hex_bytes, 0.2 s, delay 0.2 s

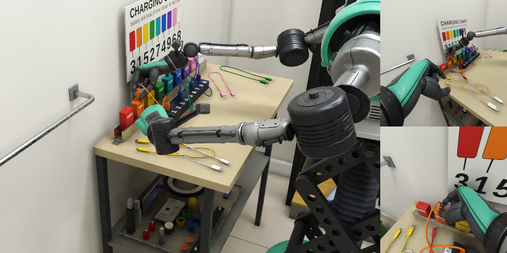R -140 638 1307, -31 77 -56, -93 -12 35, 0, tips 15 37 124, 17 58 126, 6 45 63, -10 43 55, -22 42 50. L -39 582 992, 20 78 59, 53 42 -73, 14, tips 15 -26 124, 15 -67 126, 6 -44 74, -10 -40 66, -21 -39 60. Base. Camera 744, 2 50 87, 100 -4 0

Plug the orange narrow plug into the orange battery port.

88680576A7817ED897FED800800800800800800800800800800800800800800800800800800800800800D9C800800800800800800800800800800800800800800800800800800
